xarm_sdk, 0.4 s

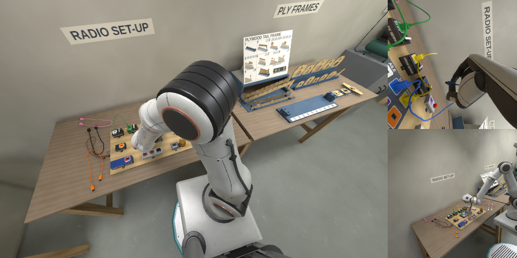R 591 211 130, 59 -50 -63, 81 38 46, 0, tips 24 55 155, 26 78 156, 9 64 88, -14 62 79, -31 60 72. Base. Camera 12 140 714, 57 -15 -81, -25 -97 0
arm.set_servo_cartesian([591.1, 211.3, 129.9, 144.2, 38.8, 90.8])
arm.set_gripper_position(0)
arm.move_thumb(24.5, 55.1, 154.5)
arm.move_index(26.2, 77.6, 156.1)
arm.move_middle(9.3, 64.5, 88.4)
arm.move_ring(-14.4, 61.6, 79.2)
arm.move_little(-31.4, 59.7, 71.7)
base.move(0.0, 0.0, 0.0)

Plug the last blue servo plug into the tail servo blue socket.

arm.set_servo_cartesian([605.3, 221.3, 118.5, 153.6, 47.7, 84.6])
arm.move_thumb(27.5, 78.1, 141.5)
arm.move_index(31.2, 56.6, 143.1)
arm.move_middle(9.2, 64.2, 87.9)
arm.move_ring(-14.6, 61.7, 79.1)
arm.move_little(-30.7, 59.7, 71.8)
base.move(0.0, -0.1, 0.0)
